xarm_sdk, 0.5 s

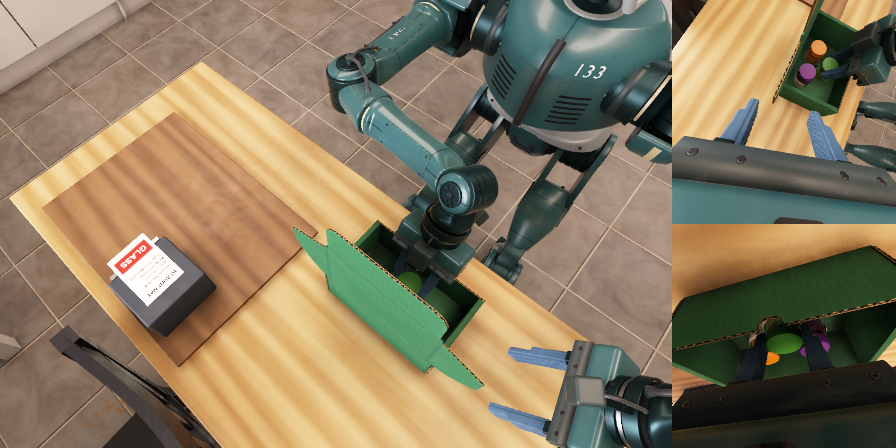R 542 36 61, 42 -2 -91, 4 100 0, 41. L 610 220 191, 14 -61 -78, -98 -22 0, 62. Base. Camera 786 123 741, -32 -33 -89, -66 75 -4
right.set_servo_cartesian([541.6, 35.9, 60.8, -179.9, 24.6, 177.9])
right.set_gripper_position(317)
left.set_servo_cartesian([610.5, 220.0, 191.4, -180.0, -38.5, -77.4])
left.set_gripper_position(476)
base.move(0.0, 0.0, 0.0)

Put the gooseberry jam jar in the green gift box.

right.set_servo_cartesian([541.3, 35.9, 50.4, -179.9, 24.6, 177.9])
right.set_gripper_position(245)
left.set_servo_cartesian([610.4, 220.0, 191.5, -180.0, -38.5, -77.4])
base.move(-0.2, -0.1, 0.0)
